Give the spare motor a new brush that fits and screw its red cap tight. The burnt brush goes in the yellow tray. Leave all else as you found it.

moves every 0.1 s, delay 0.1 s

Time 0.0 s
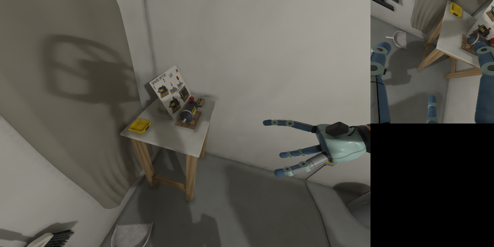C540 R563574312430563533542499591142t500418647i571541647m429541647e551512229 E519540

hold
E491501
E467502
E434504
E402506
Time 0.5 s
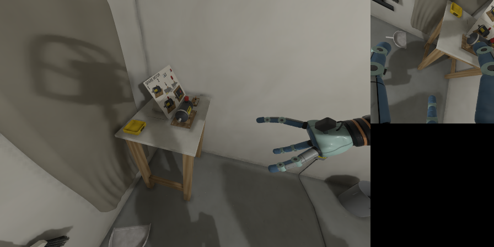C541 R553573319427563525531499595142t500418647i571541647m429541647e551512236 E512540

E379507
E371508
E377508
E400506
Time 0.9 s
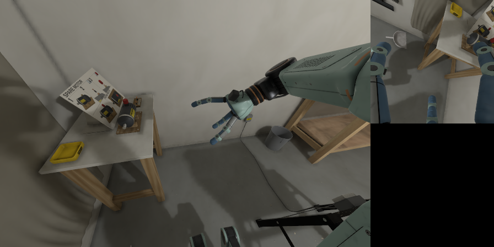C543 R501573337424563484479499598142t500418647i571541647m429541647e541512264 E481542

E434504
hold
hold
hold
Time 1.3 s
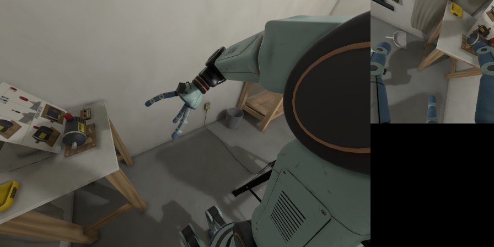C543 R477573335430563468457499590142t500418647i571541647m429541647e533511273 E468543

hold
hold
hold
R502504502500502496500t500502500i498499500m502499500
R505508505500503493500t500512500i490494500m510494500
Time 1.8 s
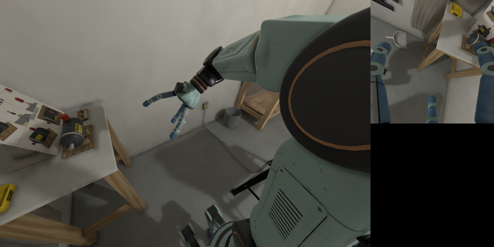C543 R477573336431565468458500591142t500419647i570541647m430541647e533511273 E468543

R508511508501504490500i490494500m510494500
R510513511502506487500t500510499i491495499m509495499
R512514513503508485500t500507499i491495499m509495499
R514514515503509484500t500506500i490495500m510495500
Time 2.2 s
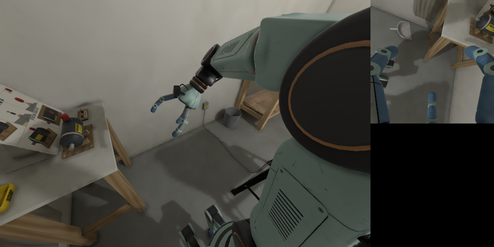C543 R482579340441577475467505594118t500432646i558533647m442533647e533511273 E468543

R514512517504509485500t500506500i489494500m511494500
R515511519506510485500t500506500i489494500m511494500
R516509520507510485500t500507500i490494500m510494500
R516507521508510486500t500508500i490494500m510494500
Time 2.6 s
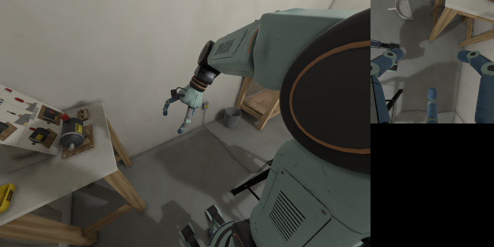C543 R489584349458590489482503598093t500440646i545526647m455526647e533511273 E468543

R515504524509510487500t500508500i490494500m510494500
R515501524509510488500t500509500i490494500m510494500
R515499525510510489500t500509500i490494500m510494500
R514496526512510490500t500511500i490494500m510494500
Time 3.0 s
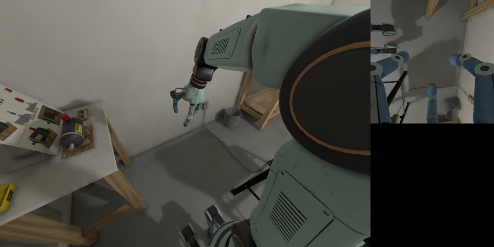C543 R496585361474596508497491600068t500451646i533519647m467519647e533511273 E468543

R512494525512509491500t500512500i496497500m504497500
R510493523511508492500t500512500i496497500m504497500
R508493519509507494500t500512500i497498500m503498500
R506493514508505496500t500503499i494497498m506497498
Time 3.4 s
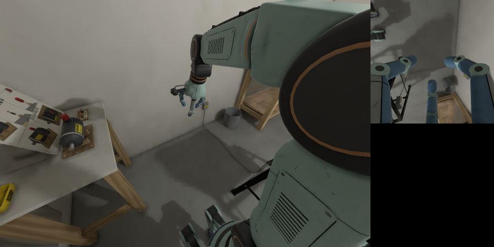C543 R501582371487596525507475597049t500466647i527515647m473515647e533512273 E468543

R503496508t500512496i480489492m520489492
Rt500504499i495497499m505497499
Rt500513497i488493495m512493495
Rt500498502i510506504m490506504
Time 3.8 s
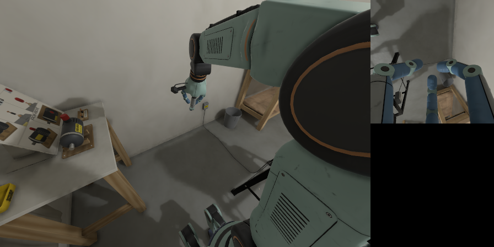C543 R502581374489595529509472595025t500475644i516509643m484509643e533511273 E468543

hold
B503499506
B510497517
Rt500499501 B517495530
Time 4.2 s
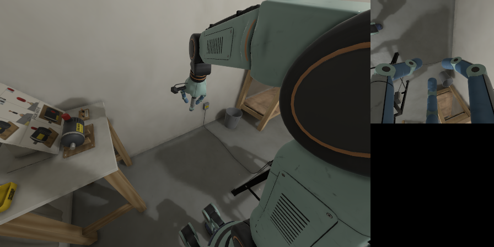C543 R502581374489595530509471595041t500472646i524514646m475514646e532511274 E468543

B524493541
B529491551
B534490559
B538490567
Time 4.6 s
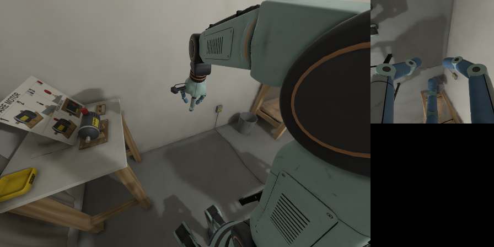C543 R502581374490595529509471595042t500471647i525514646m475514646e532511273 E468543

B541490571
B543489575
B543489576
B542489575
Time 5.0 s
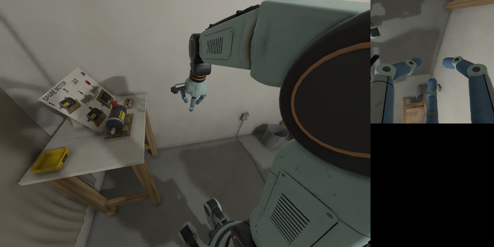C543 R502582373490595529509472595042t500471647i525514646m475514646e532511273 E468543

B541489571
B539490568
B535491562
B529492552
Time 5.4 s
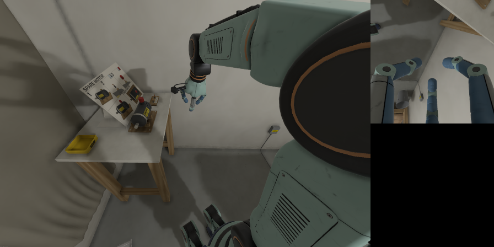C543 R502582373490595529509472595042t500471647i525514646m475514646e533511271 E468543

B524493543
B517494531
B511496519
B505498508
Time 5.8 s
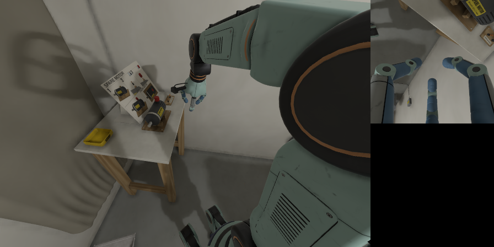C543 R502582373490595529509472595042t500471647i525514646m475514646e533511273 E468543

B501499503
B501496504
B502493508
B504489512
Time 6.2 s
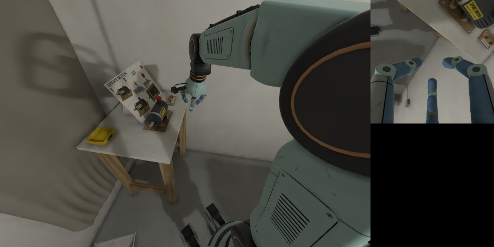C543 R502581373490595529509471595042t500471647i525514646m475514646e533511273 E468543

B505487515
R500500500 B506484518
B507481522
B509478525
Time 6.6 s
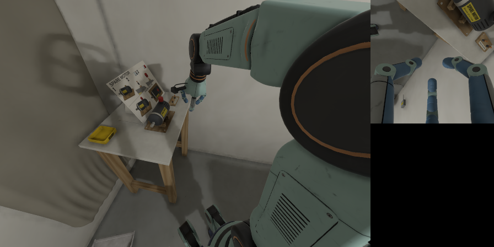C543 R502581373490595529509471595042t500471647i525514646m475514646e533511273 E468543

B510476527
B510474529
B511472532
B512471535
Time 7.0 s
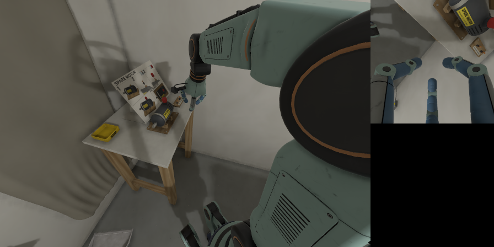C543 R502581373490595529509471595042t500471647i525514646m475514646e533511273 E468543

B513469537
B513467538
B514465540
B514464542
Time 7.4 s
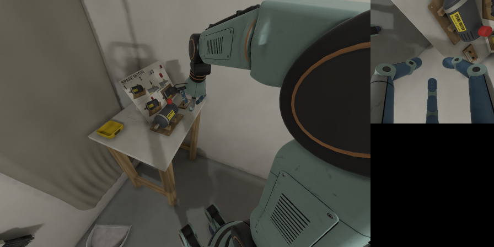C543 R502581373490595529509471595042t500471647i525514646m475514646e533511273 E468543

B515463542
B515463543
B516462545
B516461545
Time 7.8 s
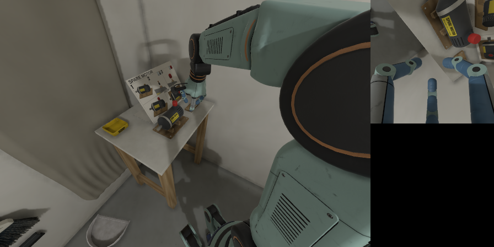C543 R502581373490595529509471595042t500471647i525514646m475514646e533511273 E468543

B516462544
B516461545
B515463543
B515462544
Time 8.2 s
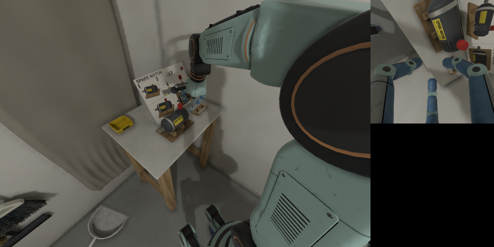C543 R502581373490595529509471595042t500471647i525514646m475514646e533511273 E468543

B515464542
B515464541
B514466540
B513467538
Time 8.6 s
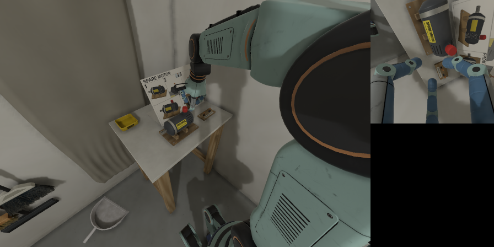C543 R502582373490595529509472595042t500471647i525514646m475514646e531511271 E468543

B512469535
B511471533
B511473532
B510476529
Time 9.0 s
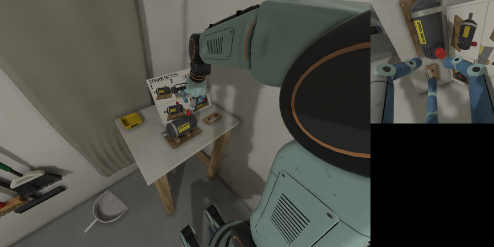C543 R502581373490595529509472595042t500471647i525514646m475514646e532511273 E468543

B509478526
B507480523
B506482520
B506485517
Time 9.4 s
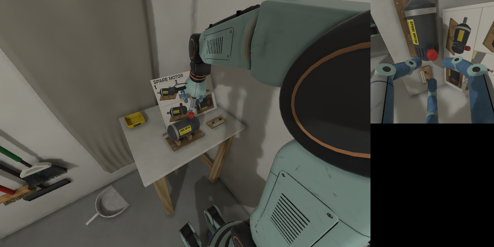C543 R502581373490595529509472595042t500471647i525514646m475514646e532511273 E468543

B505488514
B503491510
B502494506
B501497503
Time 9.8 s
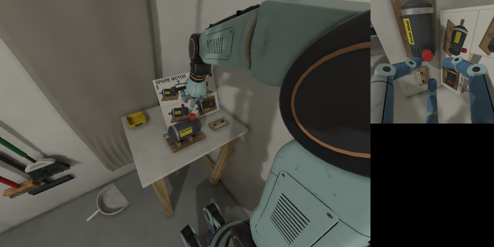C543 R502581373489595529509472595042t500471647i525514646m475514646e532511273 E468543

hold
hold
hold
hold
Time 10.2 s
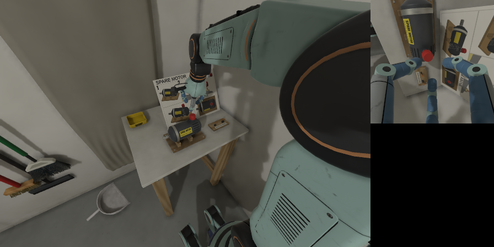C543 R502581373489595529509472595042t500471647i525514646m475514646e533511273 E468543

R500501501
R501505502497503499500
R501510505493506498500
R501515508490508498500
R502517508489509498500
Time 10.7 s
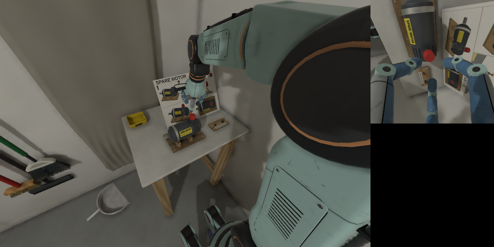C543 R502586375494598521516480597042t500471647i525514646m475514646e531513280 E468543

R502518508488510497500
R502519508487510497500
R502521508489511498500
R502523506492512499500
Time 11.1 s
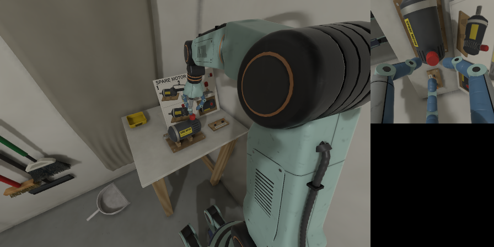C543 R503593378499600505528495596042t500471647i525514646m475515646e527519294 E468543

R501522503496511499500
R501520502499510499500
R500515501500508500500
R500511500500508500500
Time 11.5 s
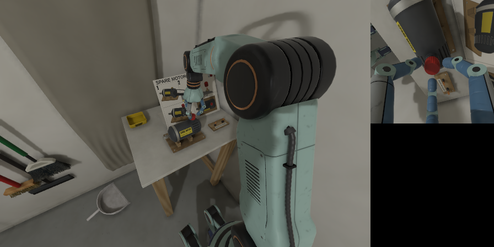C543 R504602379500600500543500590042t500471647i525514646m475515646e526521298 E468543

R500506499501515500500
R500502500501525500500
R500499500500537500500
R500500500500548500500
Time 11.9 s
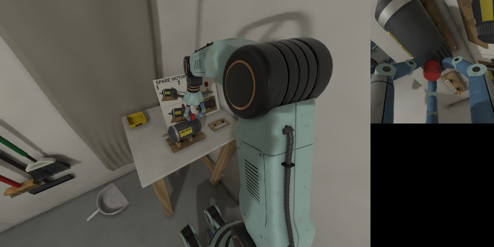C543 R504604379500600500568500573042t500471647i525514646m475515646e526521299 E468543

R500500500501553500500
R500500500501551500500
R500500500500542500500
R500500500500531499500
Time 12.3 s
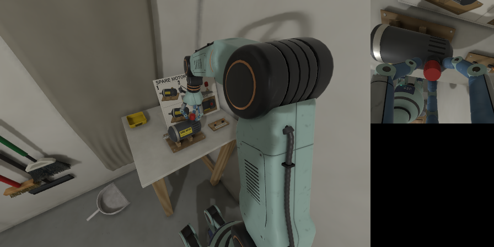C543 R504604379500600500600500499042t500471647i525515646m475515646e526521298 E468543

R500500500500517499500
hold
hold
Rt500506500i496498500m504498500
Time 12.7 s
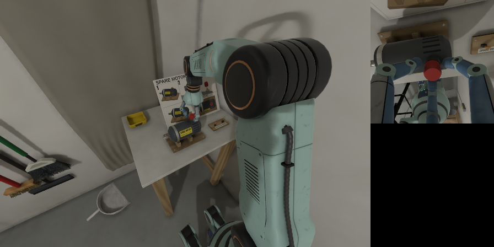C543 R504604379500600500599500484042t500471647i525515646m475515646e526521298 E468543

R500501500500499501500
Rt500506500i496498500m504498500
R501501499t500506500i496498500m504498500
R501501499500499500500t500506500i496498500m504498500
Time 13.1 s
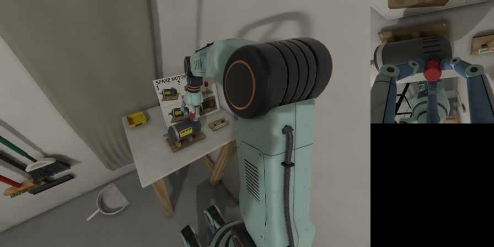C543 R504605379500600500599500485031t500478647i521512646m479512646e526521298 E468543

Rt500503500i496497500m504497500
R500500500500499500500t500500499i496497500m504497500
R500500500500497500500t500503499i499499500m501499500
R500500500500490500500t500516493i485491492m515491492
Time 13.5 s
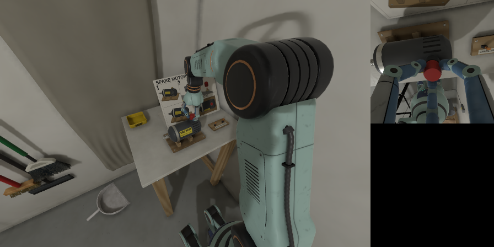C543 R504604379500600500599500487027t500479647i518511647m482510647e526521298 E468543

R500501500500481500500t500528485i471483479m529484479
R500500500500466500500t500535477i463477467m538479467
R501500499500452500500t500534478i465476469m538481468
R501499499500447500500t500532479i468472470m539485469
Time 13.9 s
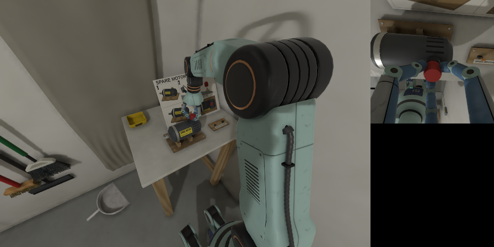C543 R504605379500600500597500525022t500482646i512516645m481504645e526521298 E468543

R501498499500445500500i472469471m541489470
R502498500500446500500i474466472m542491471
R502498500500446500500
R501499500500446500500i473467470m541490470
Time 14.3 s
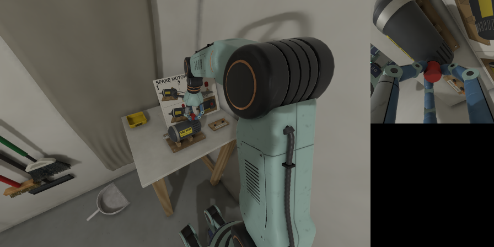C543 R504605379500600500547500588022t500482646i513515645m482505645e526521298 E468543

R500499501500445500500
R499499501499446500500i468468468m538488471
R498499501499446500500
R497499500500446500500
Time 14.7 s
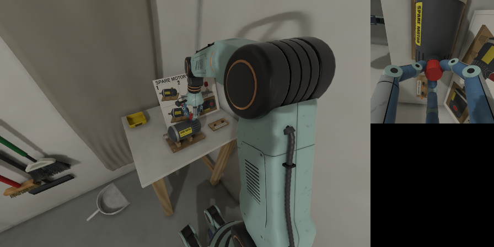C543 R504605379500600500467500595022t500482646i519511646m486509645e526521298 E468543

R497499499500446500500i464472468m535485473
R497499498500446500500
R497499498500446500500
R498499497499446500500
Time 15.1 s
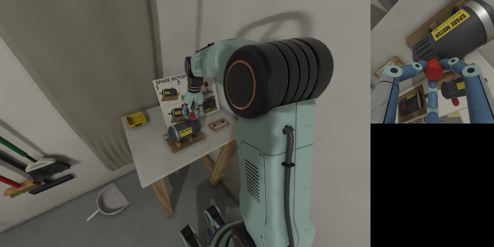C543 R504605379499600500409499540022t500482646i519511646m486509645e526521298 E468543

R498499497499447500500
R499499496500447500500
R499499496500445500500
R500499496500446500500
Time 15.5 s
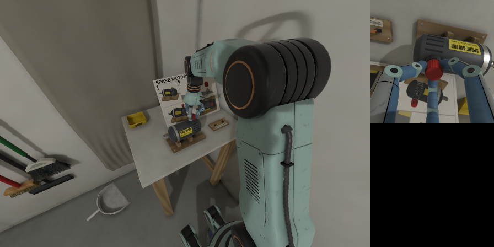C543 R504605379500600500408500461022t500482646i519511646m486509645e526521298 E468543

R501499496500447500500i464471467
R501499496500446500500
R502499497500448500500
R503499497500457500500
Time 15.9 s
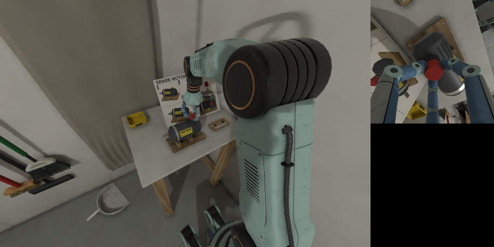C543 R504605379500600500465500406022t500482646i520511646m486509645e526521298 E468543

R503499498500469500500t500532480m534486474
R503499499499484500500
hold
R504499499500499500500
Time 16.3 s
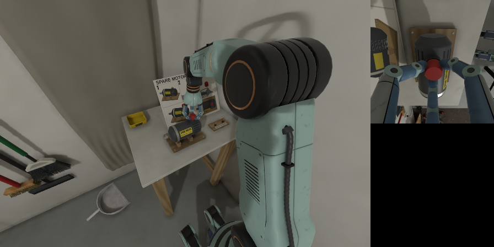C543 R503605379500600500504500400022t500482646i520511646m486509645e526521299 E468543

hold
hold
R504499499500501500500t500525486i470477477m526488483
R504499499500503500500t500509496i489491494m510496495
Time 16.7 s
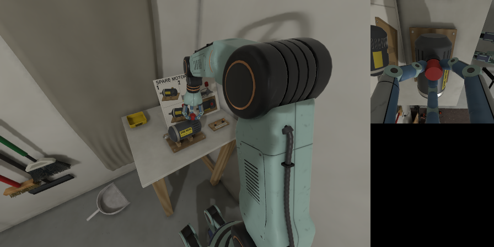C543 R504605379500600500504500400022t500482646i519511646m486509645e526521298 E468543

R504499499500511500500t500499500i501500500m499500500
R503500499500522500500t500497500i503501500m498502500
R503500500500535500500t500496499i505502500m497503499
R502500500500546500500t500494499i506503500m494505500
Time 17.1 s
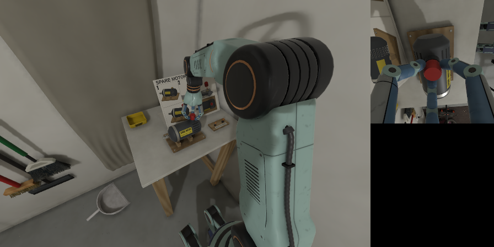C543 R504604379500600500473500404030t500478647i522512647m482511646e526521298 E468543

R500500500500551500500t500494500i502502500m494504500
R500500500500551500500t500496500m494503501
R500500500500551500500t500499500m498500501
R500500500500551499500
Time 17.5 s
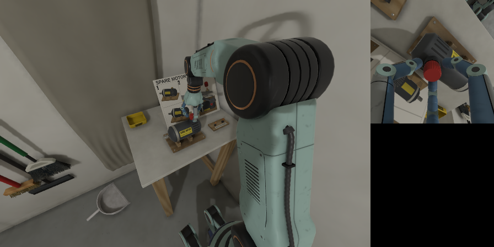C543 R504604379499600500413500450040t500472646i524514647m476515646e526521298 E468543

R500500500500551499500
R500500500500552500500
R500500500500552500500
R500500500500551500500
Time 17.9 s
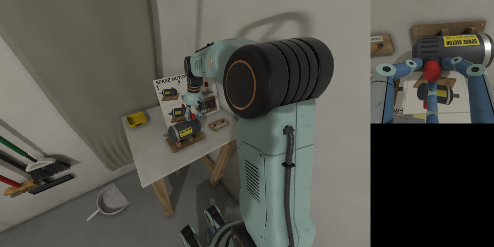C543 R504604379500600500403500525039t500472646i524514646m476514647e526521298 E468543

R500500500500551500500
R500500500500550500500
R500500500500551499500
R500500500500552499500
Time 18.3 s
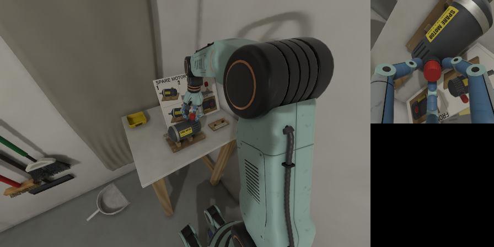C543 R504604379500600500448500586039t500472646i524514646m476514647e526521298 E468543

R500500500500551500500
R500500500501550500500
R500500500501550500500
R500500500500551500500
